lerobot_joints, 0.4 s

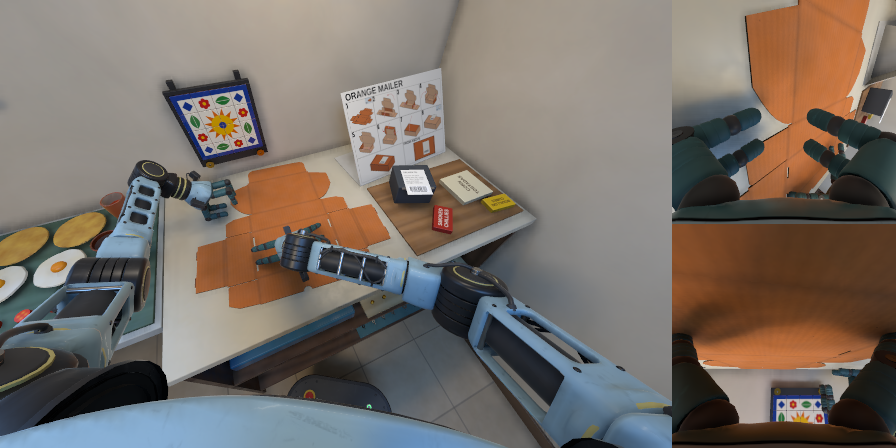R joints 53 -6 -87 75 18 -61 -33, 476 198 11, 55 36 -75, -56 83 -1, 112, tips 19 -93 114, 19 96 112, -19 95 113, -19 -94 113. L joints 37 36 1 47 69 -86 93, 577 405 32, 35 -59 -73, 33 -65 68, 40, tips 19 28 112, 19 -28 112, -19 -28 112, -19 28 113. Torso joints 734. Base. Head 8 52. Camera 125 11 578, 61 9 -79, 14 -99 0
{"right_j1.pos": 52.9, "right_j2.pos": -6.3, "right_j3.pos": -87.3, "right_j4.pos": 74.6, "right_j5.pos": 18.5, "right_j6.pos": -60.7, "right_j7.pos": -32.8, "right_grip.pos": 100, "right_thumb_x.pos": 18.6, "right_thumb_y.pos": -93.0, "right_thumb_z.pos": 113.9, "right_index_x.pos": 18.6, "right_index_y.pos": 95.5, "right_index_z.pos": 111.7, "right_middle_x.pos": -18.6, "right_middle_y.pos": 94.5, "right_middle_z.pos": 112.9, "right_ring_x.pos": -18.6, "right_ring_y.pos": -94.5, "right_ring_z.pos": 113.0, "left_j1.pos": 37.4, "left_j2.pos": 35.7, "left_j3.pos": 1.5, "left_j4.pos": 47.2, "left_j5.pos": 69.5, "left_j6.pos": -86.2, "left_j7.pos": 92.6, "left_grip.pos": 36, "left_thumb_x.pos": 18.6, "left_thumb_y.pos": 28.1, "left_thumb_z.pos": 112.3, "left_index_x.pos": 18.6, "left_index_y.pos": -28.2, "left_index_z.pos": 112.5, "left_middle_x.pos": -18.6, "left_middle_y.pos": -28.2, "left_middle_z.pos": 112.4, "left_ring_x.pos": -18.6, "left_ring_y.pos": 28.3, "left_ring_z.pos": 112.6, "t1.pos": 734.4, "forward.pos": 0.0, "left.pos": 0.0, "turn_left.pos": 0.0, "pan.pos": 8.0, "tilt.pos": 52.0}

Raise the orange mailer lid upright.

{"right_j1.pos": 52.3, "right_j2.pos": -5.8, "right_j3.pos": -88.1, "right_j4.pos": 73.6, "right_j5.pos": 18.3, "right_j6.pos": -57.7, "right_j7.pos": -33.5, "right_grip.pos": 100, "right_thumb_x.pos": 21.5, "right_thumb_y.pos": -88.9, "right_thumb_z.pos": 117.9, "right_index_x.pos": 18.6, "right_index_y.pos": 95.8, "right_index_z.pos": 111.1, "right_middle_x.pos": -18.6, "right_middle_y.pos": 94.5, "right_middle_z.pos": 113.1, "right_ring_x.pos": -18.6, "right_ring_y.pos": -94.5, "right_ring_z.pos": 113.1, "left_j1.pos": 43.5, "left_j2.pos": 35.6, "left_j3.pos": -0.9, "left_j4.pos": 37.2, "left_j5.pos": 68.9, "left_j6.pos": -88.9, "left_j7.pos": 89.1, "left_grip.pos": 36, "left_thumb_x.pos": 18.6, "left_thumb_y.pos": 28.3, "left_thumb_z.pos": 112.3, "left_index_x.pos": 18.6, "left_index_y.pos": -28.3, "left_index_z.pos": 112.5, "left_middle_x.pos": -18.6, "left_middle_y.pos": -28.1, "left_middle_z.pos": 112.3, "left_ring_x.pos": -18.6, "left_ring_y.pos": 28.9, "left_ring_z.pos": 112.6, "t1.pos": 733.3, "forward.pos": 0.0, "left.pos": 0.2, "turn_left.pos": 0.0, "pan.pos": 7.9, "tilt.pos": 52.0}
